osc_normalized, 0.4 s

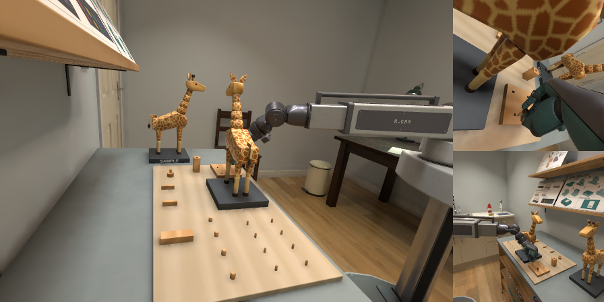R 720 -80 72, -3 -24 -97, 99 -16 1, 3, tips 15 40 121, 24 62 122, 6 54 122, -8 29 69, -17 31 61. Camera 732 745 354, 4 -96 -28, -99 -7 10

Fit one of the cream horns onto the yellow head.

[-0.118, -0.007, 0.413, 0.104, 0.017, 0.198, 1.00, 0.000, -0.001, 0.001, 0.000, 0.000, 0.000, 0.000, -0.022, -0.007, 0.003, -0.001, -0.006, 0.000, 0.000, 0.000]
